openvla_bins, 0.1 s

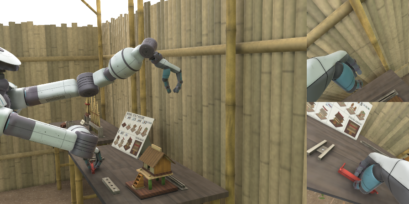R -383 404 1986, 2 99 13, 96 -6 28, 12, tips 22 43 153, 33 76 154, 9 75 154. L 101 -66 1662, 5 98 18, -92 11 -38, 18, tips 22 -39 153, 33 -77 155, 9 -78 154. Base. Camera 672, -3 -99 -13

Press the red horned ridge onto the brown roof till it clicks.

129 123 126 128 128 128 0 128 129 127 128 127 128 128 127 128 128 128 128 128 128 128 39 128 128 128 128 128 128 128 128 128 128 128 128
